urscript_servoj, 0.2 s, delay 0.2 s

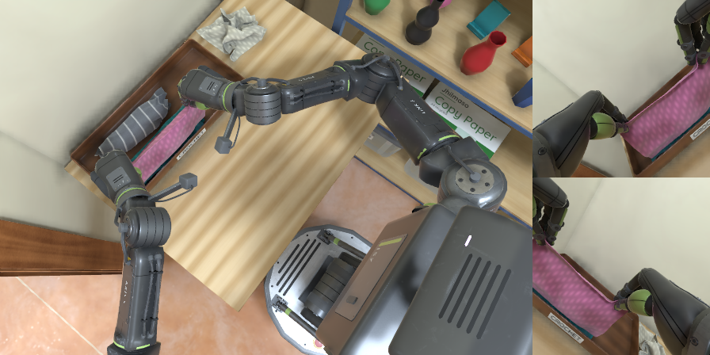R joints 67 32 -58 107 26 -75 54, 602 -93 189, 41 7 -91, 90 13 41, 0, tips 14 42 126, 21 54 127, 4 53 126, -13 47 122, -28 49 109. L joints 72 37 -64 103 35 -64 49, 616 103 187, 39 -10 -92, -88 25 -40, 0, tips 15 -41 126, 21 -51 126, 5 -49 126, -12 -47 122, -27 -48 110. Torso joints 379. Base. Camera 253 104 933, 14 -21 -97, -80 -60 1
servoj([1.1634, 0.5658, -1.0172, 1.8594, 0.4466, -1.3101, 0.9342]) # right
rq_move(255) # right
set_thumb([0.014, 0.042, 0.126]) # right
set_index([0.021, 0.054, 0.127]) # right
set_middle([0.004, 0.053, 0.126]) # right
set_ring([-0.013, 0.047, 0.122]) # right
set_little([-0.028, 0.049, 0.109]) # right
servoj([1.2522, 0.6473, -1.1177, 1.7900, 0.6034, -1.1140, 0.8501]) # left
rq_move(255) # left
set_thumb([0.015, -0.041, 0.126]) # left
set_index([0.021, -0.051, 0.126]) # left
set_middle([0.005, -0.049, 0.126]) # left
set_ring([-0.012, -0.047, 0.122]) # left
set_little([-0.027, -0.048, 0.110]) # left
set_torso([0.379])
set_base([0.000, 0.000, 0.0000])

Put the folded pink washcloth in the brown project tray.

servoj([1.1579, 0.5512, -1.0261, 1.8038, 0.4415, -1.2716, 0.9165]) # right
set_thumb([0.016, 0.063, 0.119]) # right
set_index([0.020, 0.041, 0.122]) # right
set_middle([0.005, 0.047, 0.124]) # right
servoj([1.2612, 0.6308, -1.1465, 1.7276, 0.6122, -1.0726, 0.8372]) # left
set_thumb([0.017, -0.061, 0.119]) # left
set_index([0.020, -0.039, 0.121]) # left
set_middle([0.005, -0.042, 0.123]) # left
set_ring([-0.012, -0.048, 0.122]) # left
set_torso([0.380])
